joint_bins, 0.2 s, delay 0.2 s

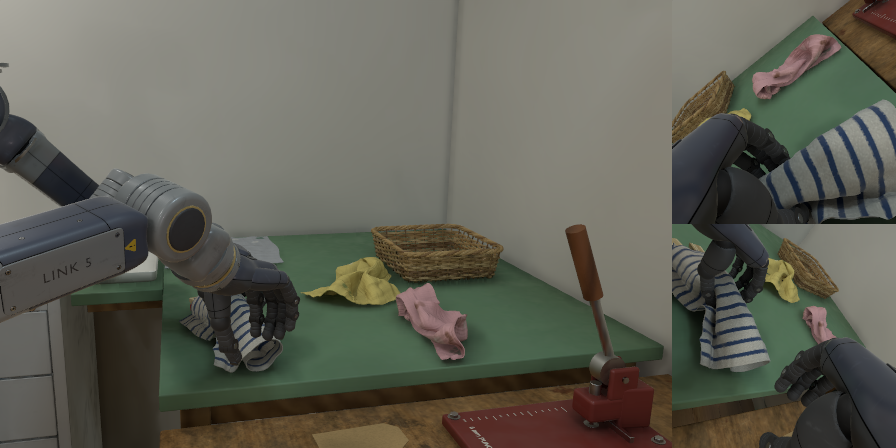R joints 73 65 -92 112 78 -49 -16, 456 -157 88, 14 16 -98, 64 74 21, 39, tips 14 20 124, 21 74 126, 4 74 126, -12 75 122, -27 77 109. L joints 26 47 -90 111 -2 -95 77, 467 37 52, 24 2 -97, -97 -10 -24, 35, tips 17 -23 124, 21 -68 125, 4 -77 127, -12 -72 121, -28 -68 109. Torso joints 525. Base. Camera 372 -865 385, 25 94 -21, 97 -26 2

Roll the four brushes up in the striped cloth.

128 128 128 128 128 128 128 106 128 128 128 128 128 128 128 128 128 128 128 128 128 128 128 135 130 107 128 99 136 141 57 128 129 128 128 128 128 128 128 128 128 128 128 128 128 128 128 128 128 128
